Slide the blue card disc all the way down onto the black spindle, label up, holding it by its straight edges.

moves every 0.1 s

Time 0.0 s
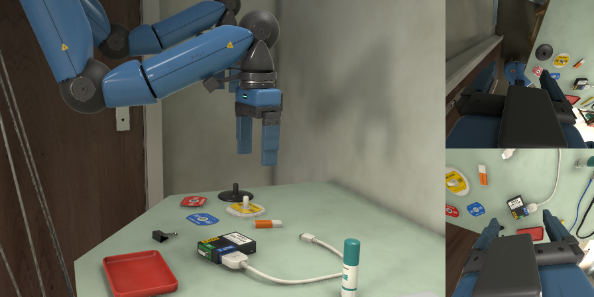C512 R515552479500600500539500408094e439517472 L501531603500600500540500408094e427498584

L500500500500500500479
L499502496500502500500
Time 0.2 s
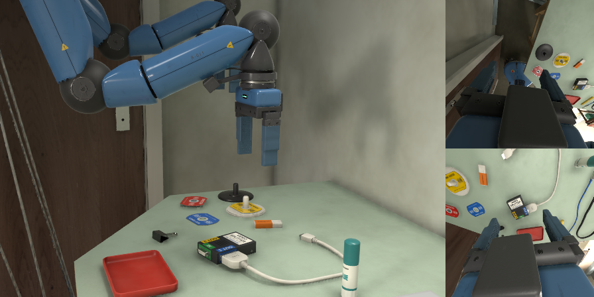C512 R515552479500600500539500408094e439517472 L501532603500600500539500408094e427498584

L498504491500505500500
L496509481500509500500
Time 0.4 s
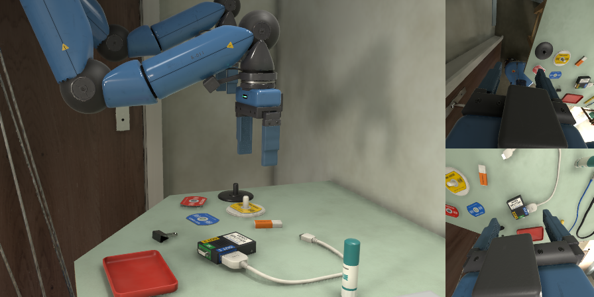C512 R515552479500600500539500408094e439517472 L501532602500600500536500407073e427499583

L494515472500514500500
L493519466500517500500
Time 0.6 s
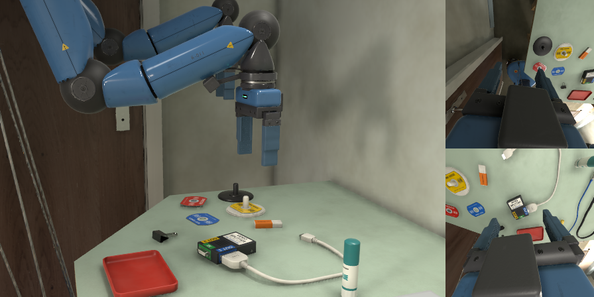C512 R515552479500600500539500408094e439517472 L500536596500600500526500404073e425501580

L493520464500518500500
L493520463500519500500
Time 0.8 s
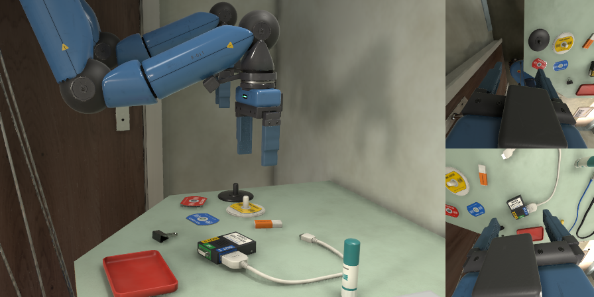C512 R515552479500600500539500408094e439517472 L498541586500600500509500400073e422504577

L493519463500519500500
L493520463500518500500
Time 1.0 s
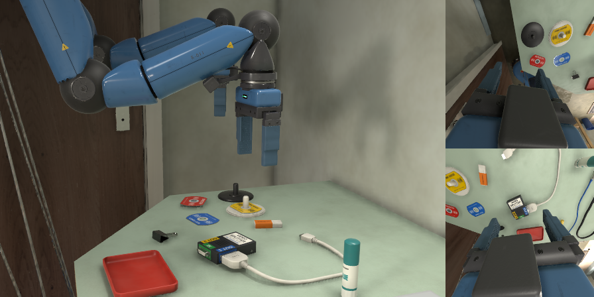C512 R515552479500600500539500408094e439517472 L496546577500600501495501400073e420506573

L493520464499518500500
L493520464499519500500
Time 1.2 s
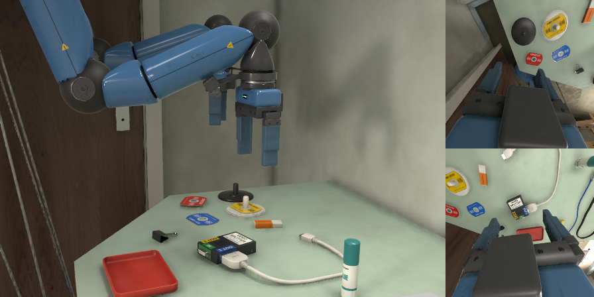C512 R515552479500600500539500408094e439517472 L495550569500600500481500402073e417507570

L493519463500519500500
L492519463500518500500
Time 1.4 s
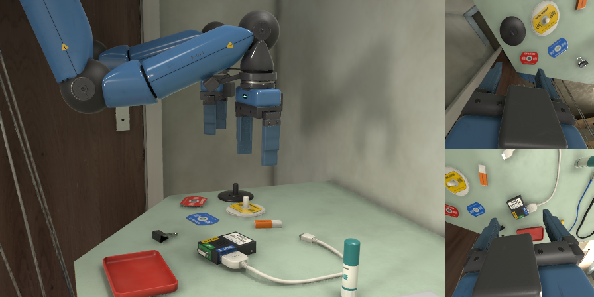C512 R515552479500600500539500408094e439517472 L494555561500600500467500406073e415509567

L492519464500518500500
L493520464500518500500
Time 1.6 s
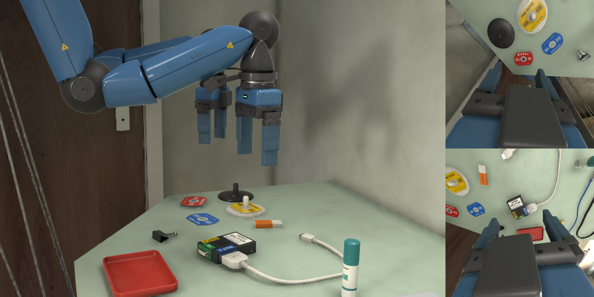C512 R515552479500600500539500408094e439517472 L492559553500600501454500411073e414509564

L494520463499518500500
L493520463499518500500
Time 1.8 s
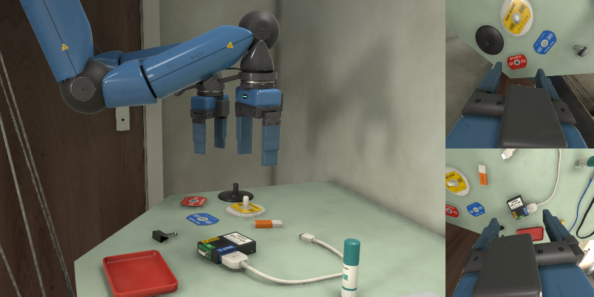C512 R515552479500600500539500408094e439517472 L491564545499600500442500419073e413510561

L493519464500519499500
L493519465500518499500
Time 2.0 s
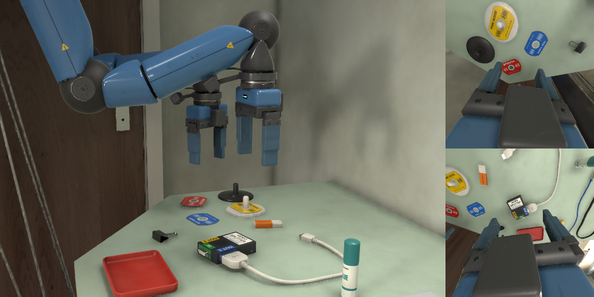C512 R515552479500600500539500408094e439517472 L489568537500600501431501428073e412510558

L493519465499518500500
L494515471499515500500
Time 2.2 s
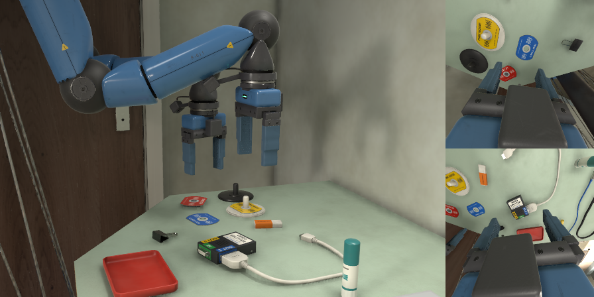C512 R515552479500600500539500408094e439517472 L488572529500600500422500438073e412509555

L496510480500510500500
L498506489500505500500
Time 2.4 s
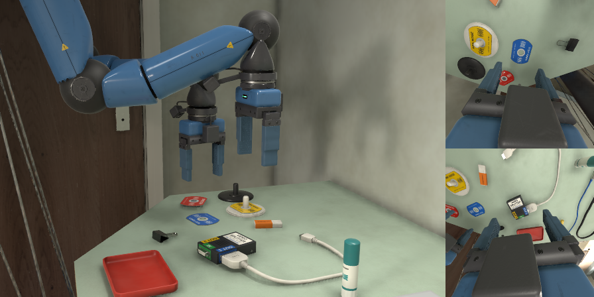C512 R515552479500600500539500408094e439517472 L487574525500600501418500443073e412509553

hold
hold
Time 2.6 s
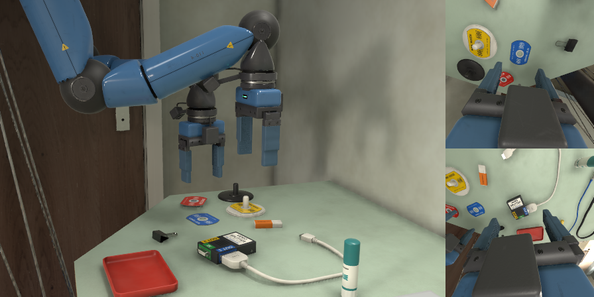C512 R515552479500600500539500408094e439517472 L487574525500600500418500443073e412509552

hold
hold
hold
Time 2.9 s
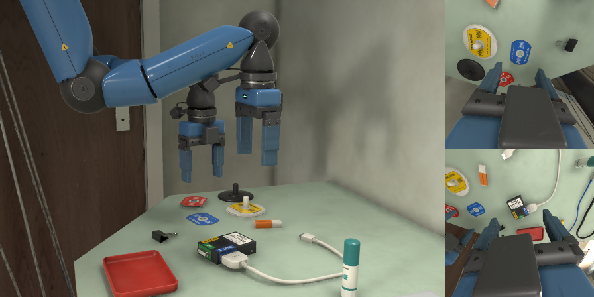C512 R515552479500600500539500408094e439517472 L487574525500600500418500443073e412509552

R500505500e500506500 L500505500e500506500
R500514500e500514500 L500514500e500515500
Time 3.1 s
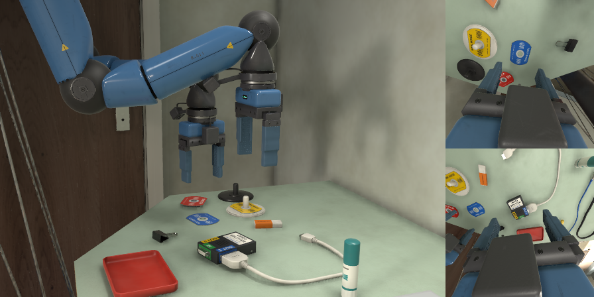C512 R515552479500600500539500408094e439518472 L487575525500600500418500443073e412509552

R499521500e499520500 L499521500e500520500
R500524500e498521500 L500524500e500520500
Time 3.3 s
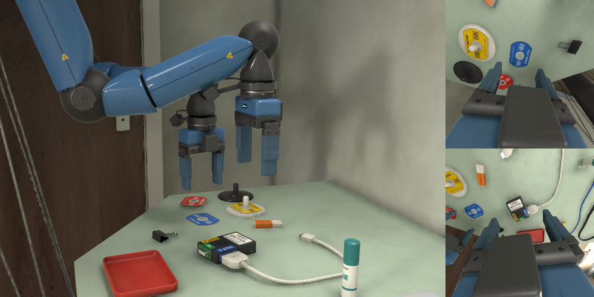C512 R515558479500600500539500408094e439522472 L487580525500600500418500443073e412514552

R500524500e499521500 L500524500e500520500
R500521500e500521500 L500521500e500520500
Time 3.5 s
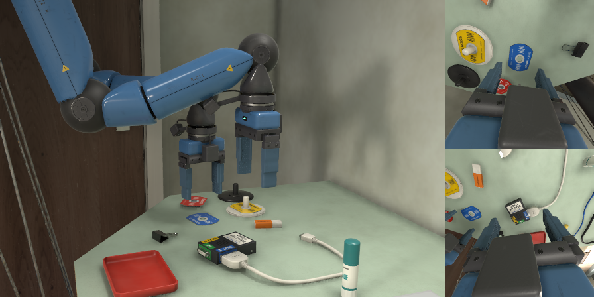C512 R515563479500600500539500408094e439527472 L487586525500600500418500443073e412518552

R500515500e501520500 L500515500e499521500
R500506500e502513500 L500507500e499514500
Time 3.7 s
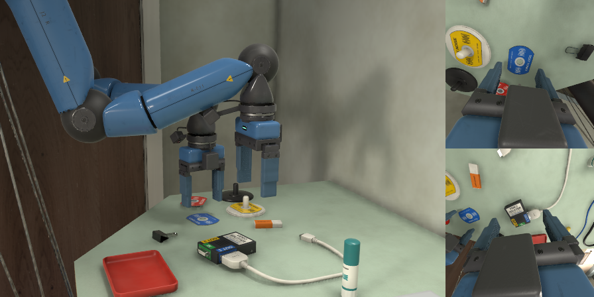C512 R515567479500600500539500408094e439532472 L487589525500600500418500443073e412523552

hold
hold
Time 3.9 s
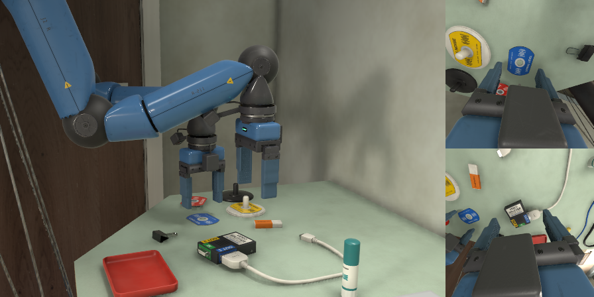C512 R515567479500600500539500408094e439533472 L487590525500600500418500443073e412524553

R499501500 L499500500
hold
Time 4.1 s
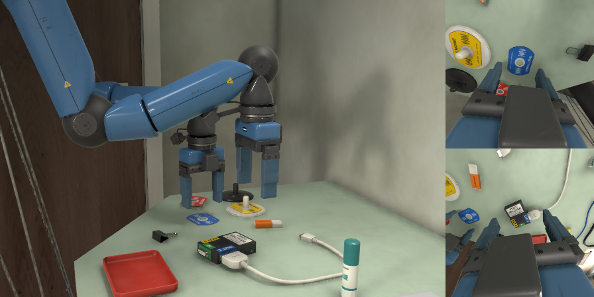C512 R515567479500600500539500408094e439533472 L487590525500600500418500443073e412524553

hold
L500503500
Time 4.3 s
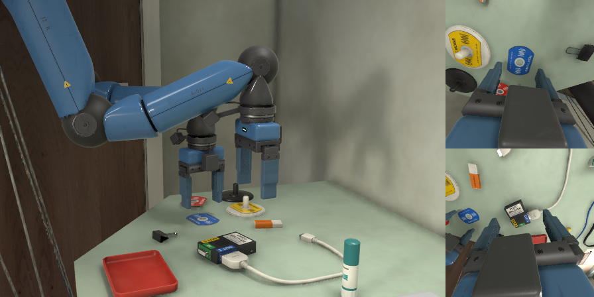C512 R515567479500600500539500408094e439533472 L487590525500600500418500443073e412524553

L500507499
L500512499
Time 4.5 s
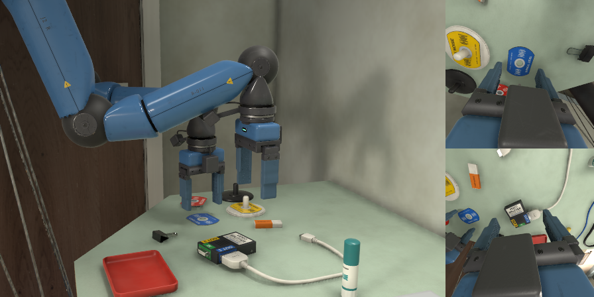C512 R515567479500600500539500408094e439533472 L487591525500600500418500443073e413524552

L500516499
L500515499
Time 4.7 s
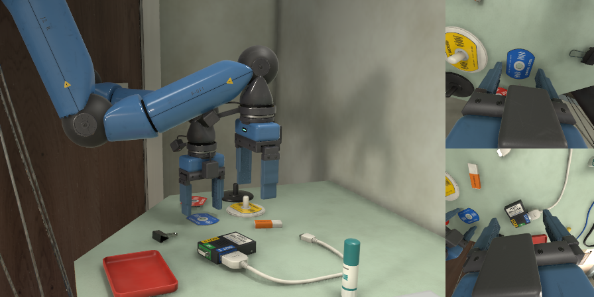C512 R515567479500600500539500408094e439533472 L487595525500600500418500443073e413523552

L501511499
L501508500
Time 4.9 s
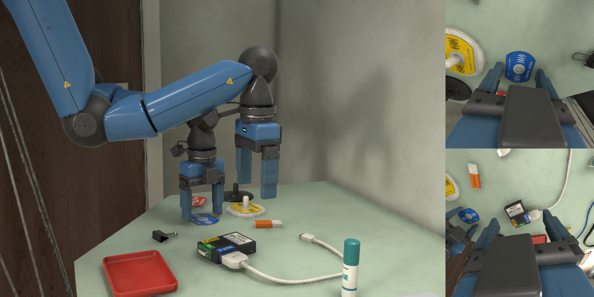C512 R515567479500600500539500408094e439533472 L487597525500600500418500443073e414523552

L500506501
L499503500
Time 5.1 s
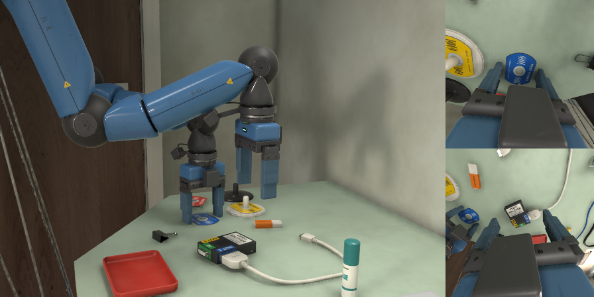C512 R515567479500600500539500408094e439533472 L488599525500600500418500443073e414523552

L499501500
hold
hold
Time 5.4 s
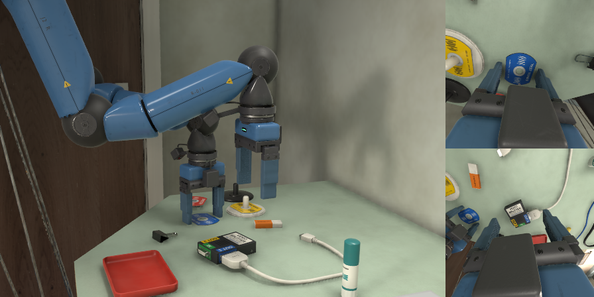C512 R515567479500600500539500408094e439533472 L488599525500600500418500443073e414523552

L499501500500500500497
hold
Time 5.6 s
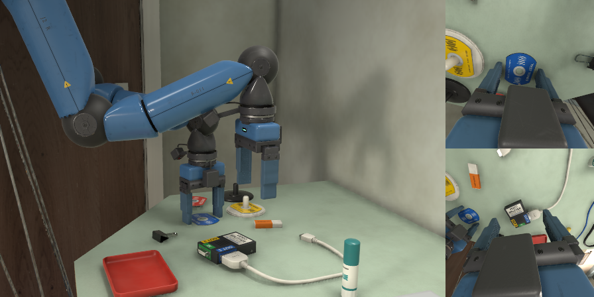C512 R515567479500600500539500408094e439533472 L487599525500600500418500443073e414523552

hold
hold
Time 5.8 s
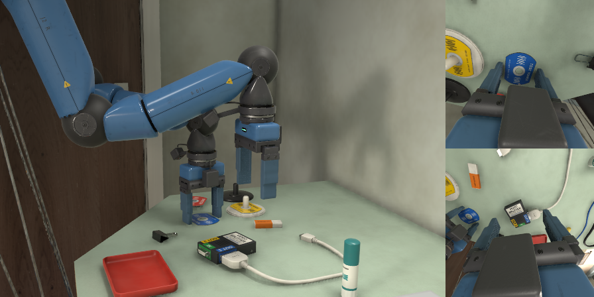C512 R515567479500600500539500408094e439533472 L487599525500600500418500443070e414523552

L500501500500500500497
hold
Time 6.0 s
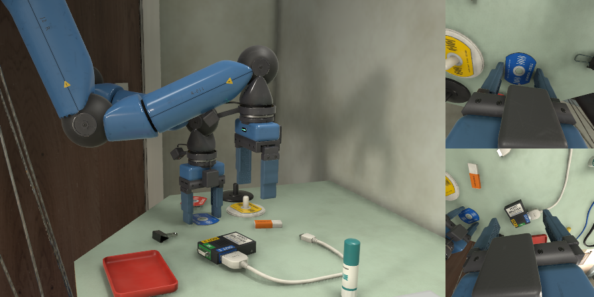C512 R515567479500600500539500408094e439533472 L487599525500600500418500443067e414523552

L500501500500500500497
hold
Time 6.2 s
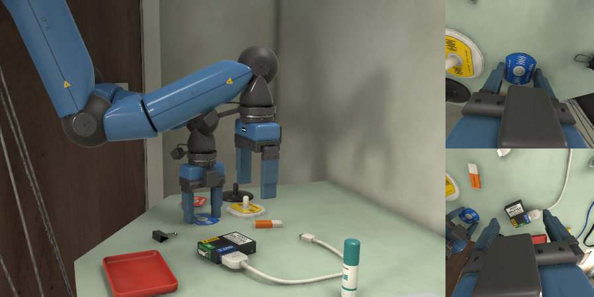C512 R515567479500600500539500408094e439533472 L487599525500600500418500443064e414523552

L500501500500500500497
hold
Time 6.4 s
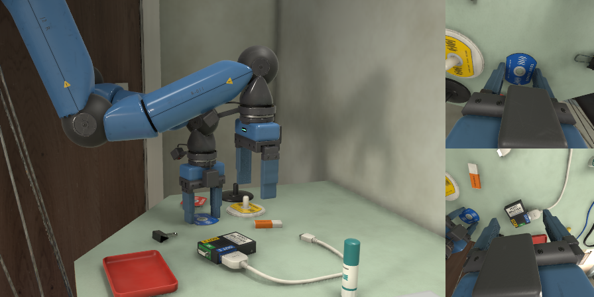C512 R515567479500600500539500408094e439533472 L487599525500600500418500443061e414523552

L500501500500500500497
hold
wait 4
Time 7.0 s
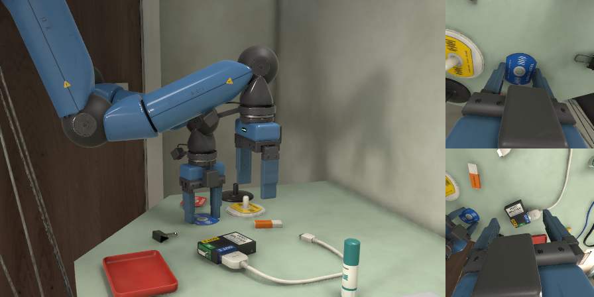C512 R515567479500600500539500408094e439533472 L487599525500600500418500443060e414523552

L499498501
L499494501
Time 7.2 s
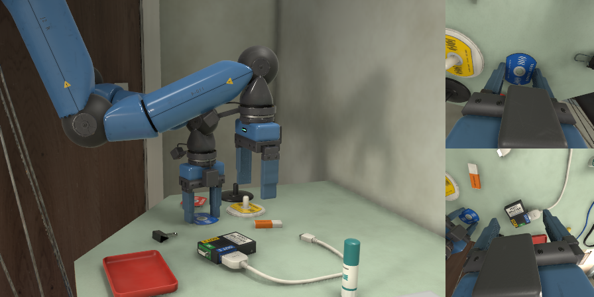C512 R515567479500600500539500408094e439533472 L487598525500600500418500443060e414523552

L500486500
L501478501
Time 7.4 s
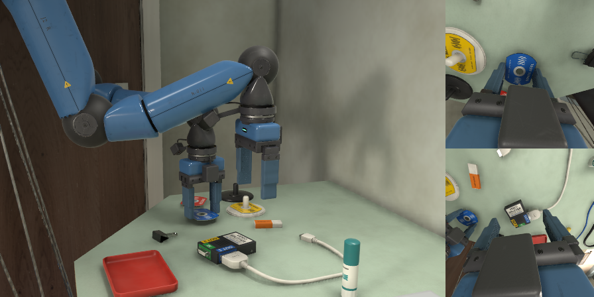C512 R515567479500600500539500408094e439533472 L487595525500600500418500443060e413523552

L503473505
L506472511
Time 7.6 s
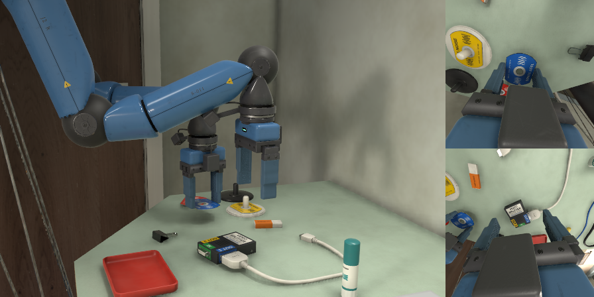C512 R515567479500600500539500408094e439533472 L488588526500600500418500443060e413524553

L509478519
L512486527
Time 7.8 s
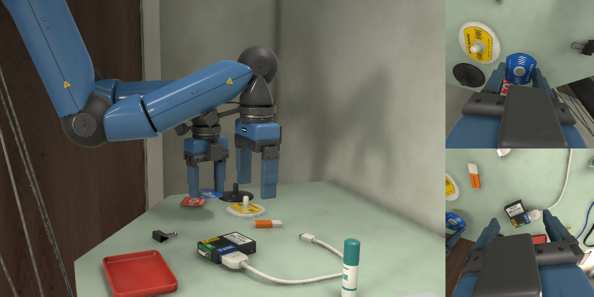C512 R515567479500600500539500408094e439533472 L490584531500600500418500443060e413524554

L515493531
L516497532
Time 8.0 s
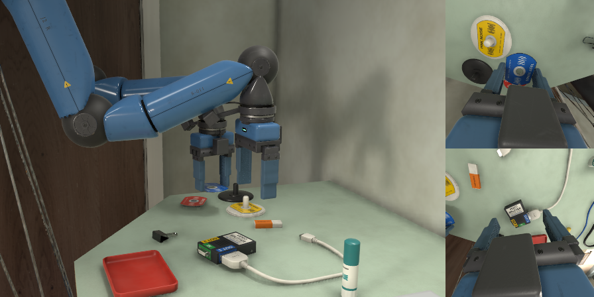C512 R515567479500600500539500408094e439533472 L494583538500600500418500443060e415523557

L515499532
L515500532
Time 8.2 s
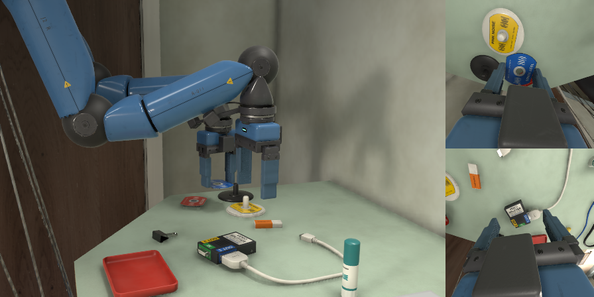C512 R515567479500600500539500408094e439533472 L497583546500600500418500443060e418522559

L515500532
L515500532
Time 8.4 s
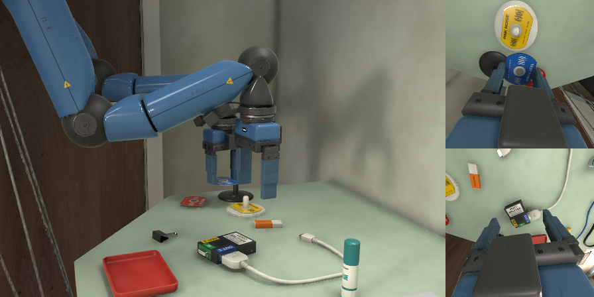C512 R515567479500600500539500408094e439533472 L500583553500600500418500443060e420520562

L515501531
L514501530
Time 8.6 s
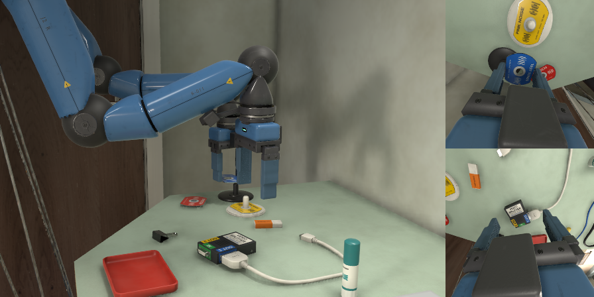C512 R515567479500600500539500408094e439533472 L503583558500600500418500443060e423518564

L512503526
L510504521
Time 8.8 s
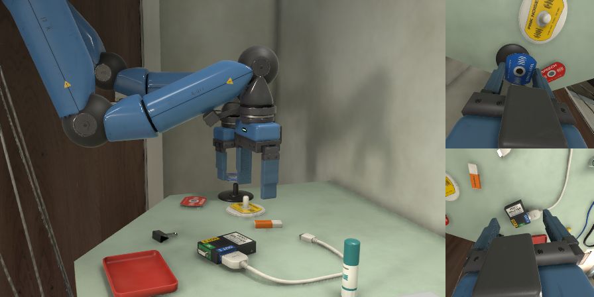C512 R515567479500600500539500408094e439533472 L506584565500600500418500443060e426516567

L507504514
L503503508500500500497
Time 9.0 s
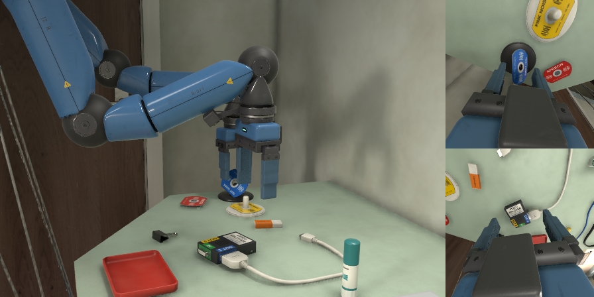C512 R515567479500600500539500408094e439533472 L507585568500600500418500443058e428515568

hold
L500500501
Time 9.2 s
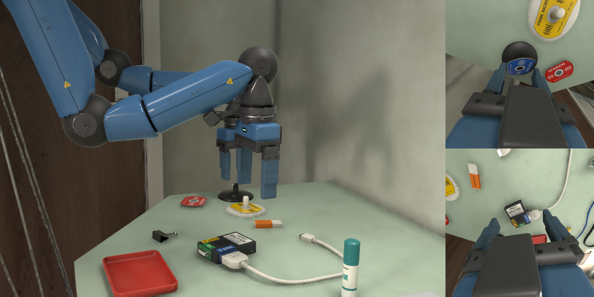C512 R515567479500600500539500408094e439533472 L507585568500600500418500443056e428514569

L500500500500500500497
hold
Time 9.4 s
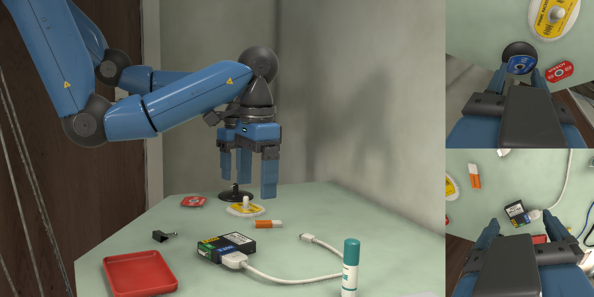C512 R515567479500600500539500408094e439533472 L507585568500600500418500443053e429514569

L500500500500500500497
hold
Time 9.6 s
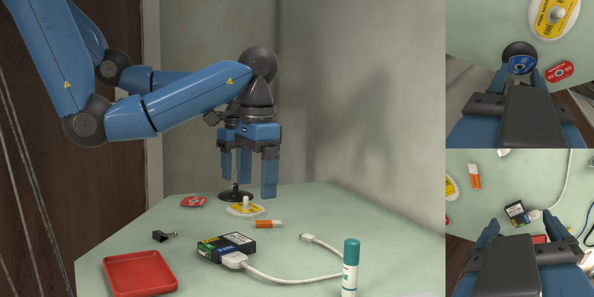C512 R515567479500600500539500408094e439533472 L508586568500600500418500443050e429514569

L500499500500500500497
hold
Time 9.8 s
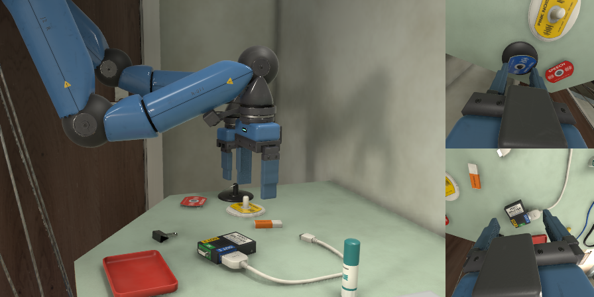C512 R515567479500600500539500408094e439533472 L508585568500600500418500443047e429514569

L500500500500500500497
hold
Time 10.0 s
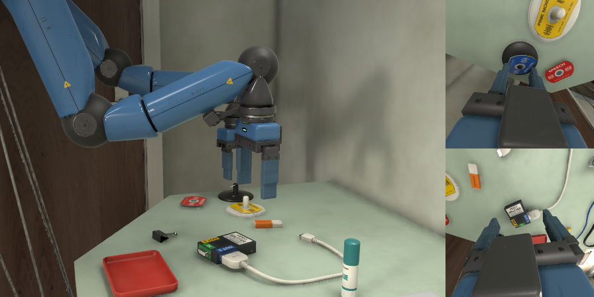C512 R515567479500600500539500408094e439533472 L508586568500600500418499443044e429514569

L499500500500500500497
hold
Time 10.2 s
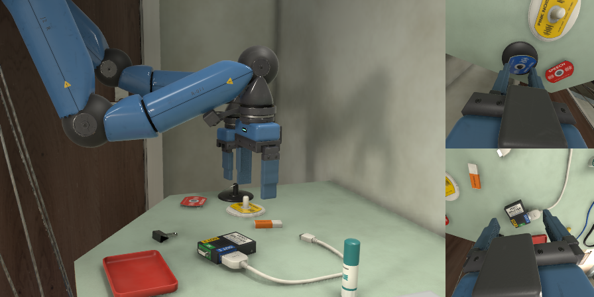C512 R515567479500600500539500408094e439533472 L507586568500600500418499443041e429514569

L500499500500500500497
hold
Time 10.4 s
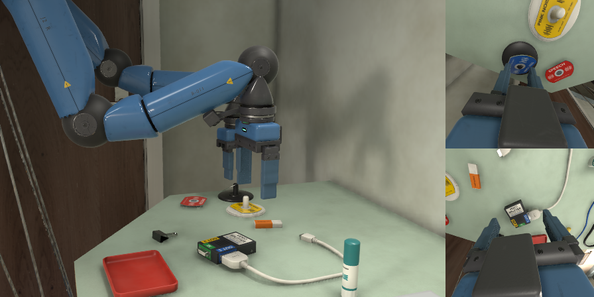C512 R515567479500600500539500408094e439533472 L508585568500600500418500443038e429514569

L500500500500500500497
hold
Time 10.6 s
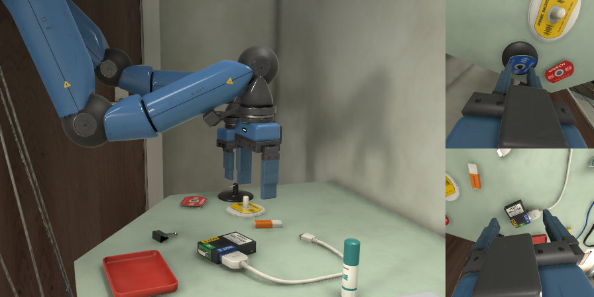C512 R515567479500600500539500408094e439533472 L508586568500600500418499443035e429514569

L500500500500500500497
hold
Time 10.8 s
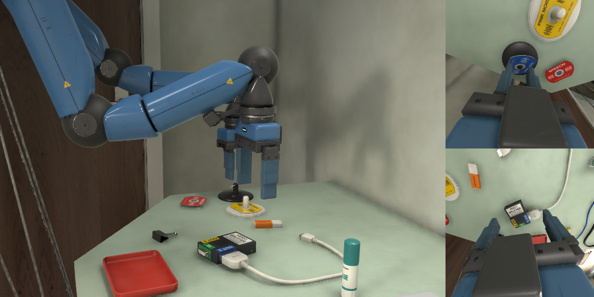C512 R515567479500600500539500408094e439533472 L508586568500600500418499443032e429514569

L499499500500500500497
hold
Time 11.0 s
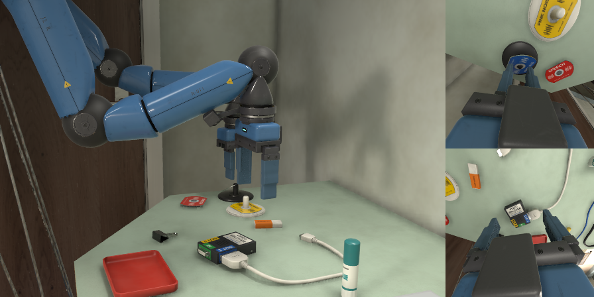C512 R515567479500600500539500408094e439533472 L507585568500600500418499443029e429514569

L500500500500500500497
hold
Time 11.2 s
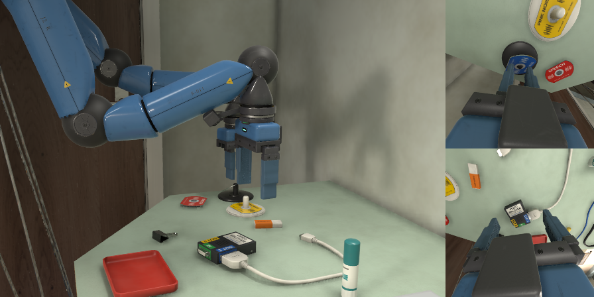C512 R515567479500600500539500408094e439533472 L508586568500600500418499443026e429514569

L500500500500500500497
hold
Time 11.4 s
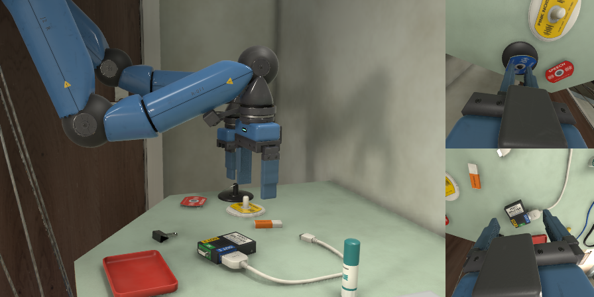C512 R515567479500600500539500408094e439533472 L508586568500600500418499443023e429514569

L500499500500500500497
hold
